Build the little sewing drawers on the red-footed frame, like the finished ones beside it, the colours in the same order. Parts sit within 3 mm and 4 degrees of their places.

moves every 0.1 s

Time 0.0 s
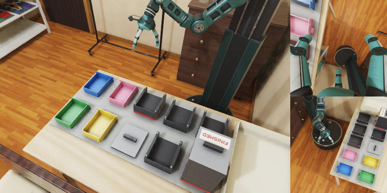C549 R495667503485599498561510579148t500416653i573542653m427542653e572643510

hold
Rt500506500i495497500m505497500
R501499499t500512500i490494500m510494500
R501498498t500511500i490494500m510494500
R502498496t500509500i491495500m509495500
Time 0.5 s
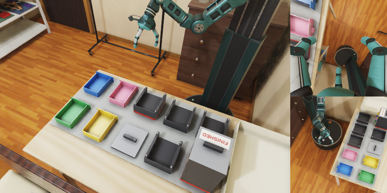C549 R496667502485599498561510579128t500428653i562536653m438536653e572643510

R504499494t500506500i491495500m509495500
R505499492500499500500t500505500i491495500m509495500
R505499490t500505500i491495500m509495500
R506499489500499500500t500507500i491495500m509495500
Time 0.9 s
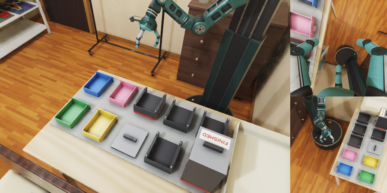C549 R498666499485599498560510579107t500435653i552530653m448530653e573644508

R507500487500499500500t500508500i491495500m509495500
R508501485500499500500t500508500i490494500m510494500
R509501484500498500500t500508500i490494500m510494500
R509501482499498500500t500508500i490494500m510494500
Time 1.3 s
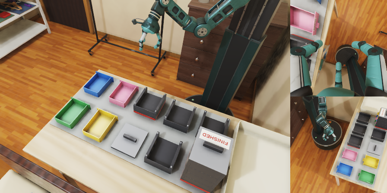C549 R501667493485599498558510581083t500445653i541523653m459523653e576646506

R510502481499497499500t500508500i490494500m510494500
R510502480500497500500t500509500i489494500m511494500
R509502481501497501500t500512500i489494500m511494500
R508502482503498501500t500512500i490494500m510494500
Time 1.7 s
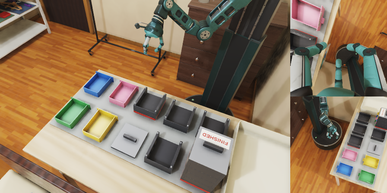C549 R505668484485599498555510583055t500457653i528516653m472516653e579648502

R508502483503498501500t500513499i495497499m505497499
R507501484503498501500t500513499i496498499m504498499
R506501487t500505499i493496498m507496498
R505500489502499501500t500513495i479488491m521488491
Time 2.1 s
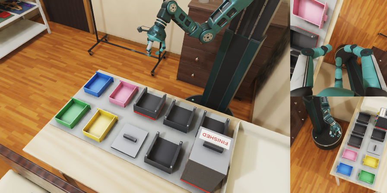C549 R508668478484599502553508584036t500470652i521512652m479512652e581650498

R505500491t500503500i500500501m500500501
R504500492501499500500t500508498i493496497m507496497
R503501494501499500500t500498503i511506504m489506504
R502501495
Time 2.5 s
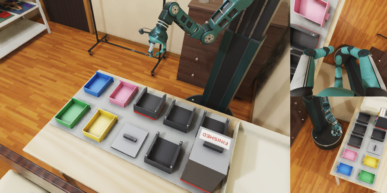C549 R510668475483598503552506585026t500476651i517510650m483510650e582650496

R502501496
hold
R501501498500499500500
R501501498
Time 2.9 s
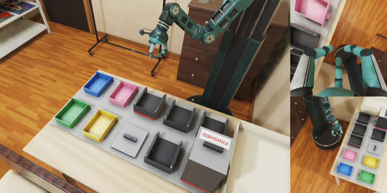C549 R510669474483598503551506586036t500474653i523513652m477513652e583650496

hold
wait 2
B500500499
B501500493
B503500482
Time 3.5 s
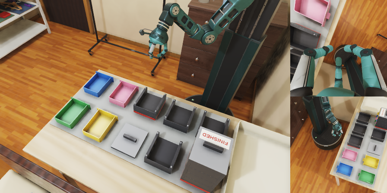C549 R510669474483598503551506586036t500474653i523513652m477513652e583651496

B505500469
B507500457
R499501501 B508500447
B510499438
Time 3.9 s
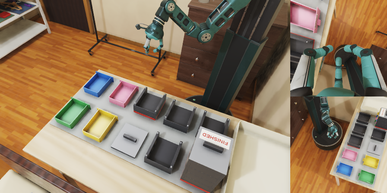C549 R504669488483598505561506579036t500474653i523513652m477513652e579651501

B511499431
R500500501 B512499426
B512499423
B513499421
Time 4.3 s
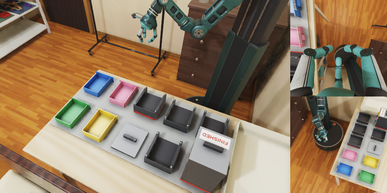C549 R497669515485598509577506564036t500474653i523513652m477513652e573651511

B513499422
B512499424
B511499429
B510499435
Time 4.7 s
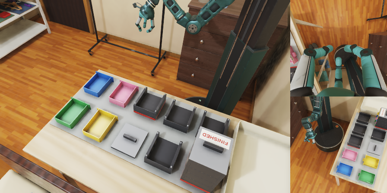C549 R496669540487598511588506547036t500474653i523513652m477513652e570651523

B509499444
R500499499 B508500454
B506500465
B504500476
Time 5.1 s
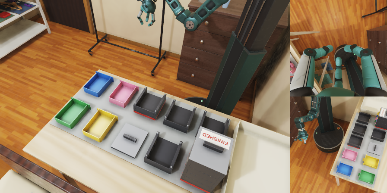C549 R499669562489598513595506532036t500474653i523513652m477513652e569651530

R500500499 B502500488
R500500498 B505500497
B516500500
B531500501
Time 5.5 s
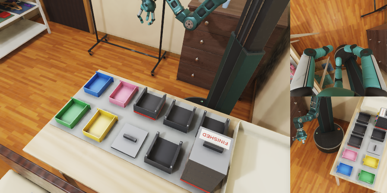C549 R499669564489598514595507530036t500474653i523513652m477513652e566651531

B544500501
B553500501
B559500501
B561500501
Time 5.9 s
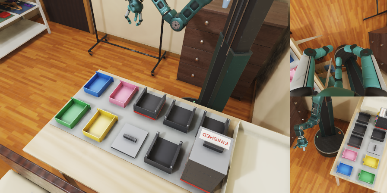C549 R479669561489598514595506530036t500474653i523513652m477513652e545651529

B558500500
B551500500
B540500500
B528500500
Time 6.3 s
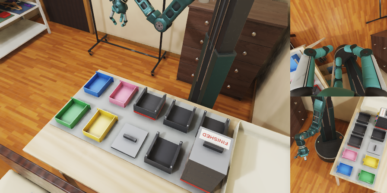C549 R453669558490598514595506530036t500474653i523513652m477513652e523651526

B513500500
hold
hold
hold
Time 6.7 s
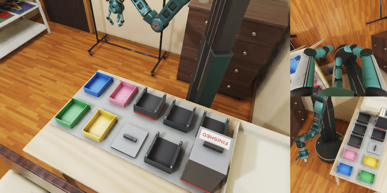C549 R450669558489598514595506530036t500474653i523513652m477513652e519651526

R500500500
hold
hold
hold
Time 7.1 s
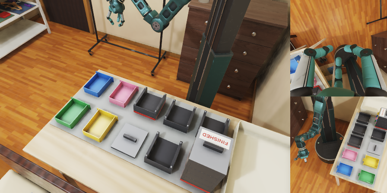C549 R450669558489598514595506530036t500474653i523513652m477513652e520651526

hold
hold
R500503500e500503500
R499510500e500510500
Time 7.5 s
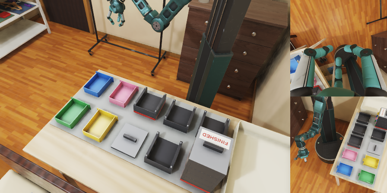C549 R451669558489598514595507530036t500474653i523513652m477513652e520651526

R499518500e500518500
R500523500e501522499
R500527500e503523498
R500525500e502522499
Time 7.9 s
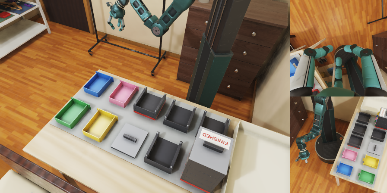C549 R451679558489598514595506530036t500474653i523513652m477513652e520659525

R500521500e500521500
R500519500e500521500
R500520500e500521500
R500521500e500521500
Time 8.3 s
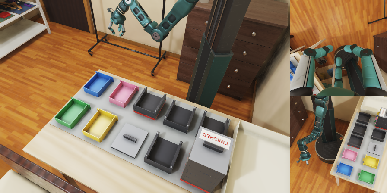C549 R451688558489598514595506530036t500474653i523513652m477513652e520669525

R500520500e500521500
R500517500e498520501
R500510500e497516502
hold
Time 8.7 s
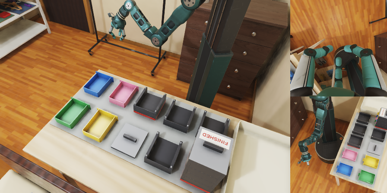C549 R451695558489598514595506530036t500474653i523513652m477513652e520677526

hold
hold
hold
hold
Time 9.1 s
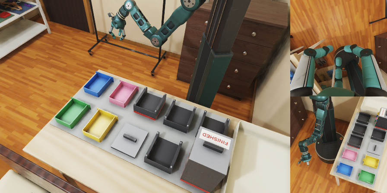C549 R451695558489598514595506530036t500474653i523513652m477513652e519677526

R498500493501499500500
R496499484502497500500
R492499469503495500500
R488500456504493501500
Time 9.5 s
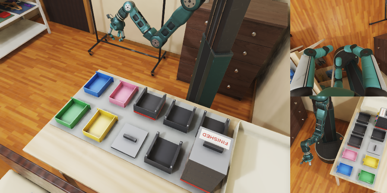C549 R449695551488598516594506534036t500474653i523513652m477513652e519678522

R484501446505492501500
R483502440506492501500
R482502438506492501500
R482503438506491501500
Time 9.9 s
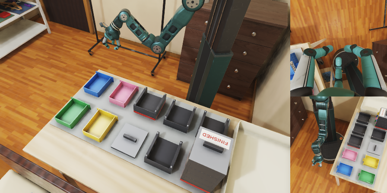C549 R442695527485596523589503545036t500474653i523513652m477513652e519680510

R482503438505491501500
R482503438505491501500
R482503438505491502500
R482503438505490502500
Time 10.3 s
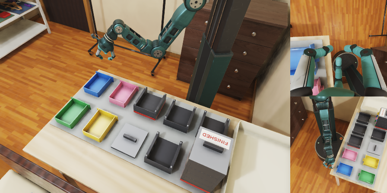C549 R435697500480594528582501557036t500474653i523513652m477513652e516679498

R482502438505490502500
R482502438505490503500
R482503438505489504500
R483503438504489505500
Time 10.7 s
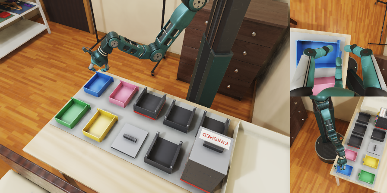C549 R427698474472590532573498568036t500474653i523513652m477513652e512675486

R484502438504488506500
R484502438504488506500
R484502438504487507500
R485503439504487508500
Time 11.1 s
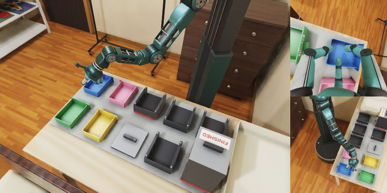C549 R420698447458585532560499580036t500474653i523513652m477513652e509669474

R487504443504487508500
R488505449504488508500
R491506463503490506500
R495506477501493504500
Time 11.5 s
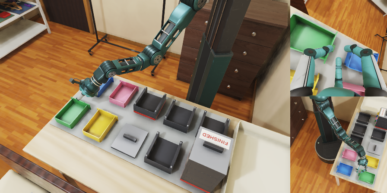C549 R416700425445578529546499589036t500474653i523513652m477513652e508663464

R497505489500496502500
R498503496500498501500
R499502499
hold
